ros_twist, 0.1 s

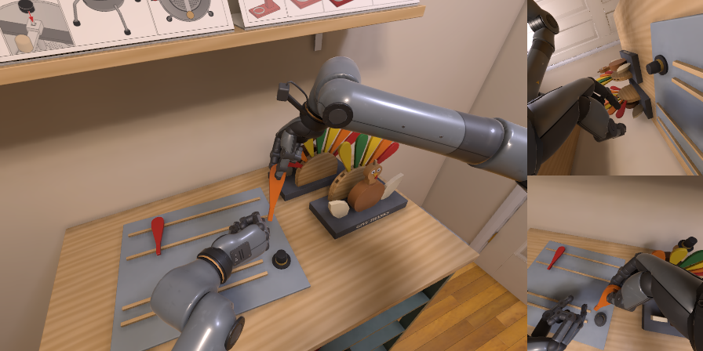R 606 -49 234, -29 46 -84, 93 -8 -37, 3, tips 17 35 124, 24 56 125, 6 55 124, -13 40 58. L 558 45 145, 92 -19 -33, 17 98 -8, 16, tips 17 -23 124, 25 -69 125, 6 -44 74, -13 -41 65. Camera 195 109 592, 73 -22 -64, -33 -94 -5

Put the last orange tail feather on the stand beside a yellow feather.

right_twist: {linear: {x: 0.019, y: -0.055, z: 0.020}, angular: {x: -0.59, y: -0.27, z: 0.22}}
right_gripper: {position: 0.000}
right_thumb: {thumb_x: 0.000, thumb_y: 0.000, thumb_z: 0.000}
right_index: {index_x: 0.000, index_y: 0.000, index_z: 0.000}
right_middle: {middle_x: 0.000, middle_y: 0.000, middle_z: 0.000}
right_ring: {ring_x: 0.000, ring_y: 0.000, ring_z: 0.000}
left_twist: {linear: {x: 0.109, y: 0.184, z: -0.039}, angular: {x: -0.08, y: 0.53, z: 0.26}}
left_gripper: {position: 0.017}
left_thumb: {thumb_x: 0.000, thumb_y: 0.000, thumb_z: 0.000}
left_index: {index_x: 0.000, index_y: 0.000, index_z: 0.000}
left_middle: {middle_x: 0.000, middle_y: 0.000, middle_z: 0.000}
left_ring: {ring_x: 0.000, ring_y: 0.000, ring_z: 0.000}
